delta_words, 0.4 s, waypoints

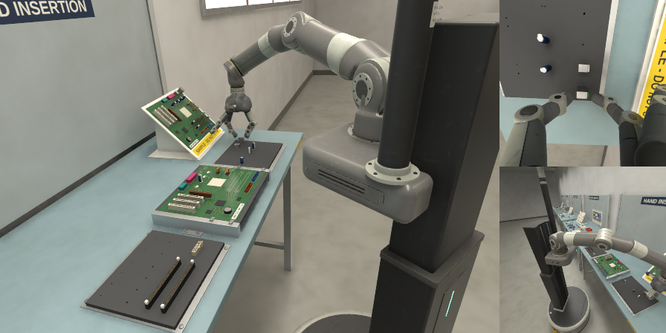R -70 513 1356, 0 100 0, -95 0 31, 32, tips 0 -29 176, 30 123 158, 0 26 178, -30 125 157. Base. Camera 575, -3 45 89, 100 6 0

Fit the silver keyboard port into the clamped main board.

R down 9 tipaway 0 open 1t500500500i500502499m500500500r500500500 B500500500
